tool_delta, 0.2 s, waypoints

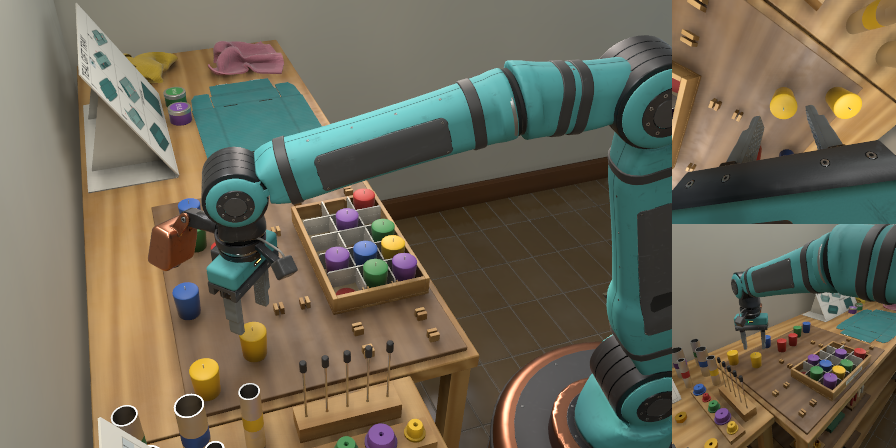R -137 726 751, 0 100 0, -46 0 -89, 57. Camera 827, -1 60 80, 100 1 0

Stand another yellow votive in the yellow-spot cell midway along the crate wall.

R500500517
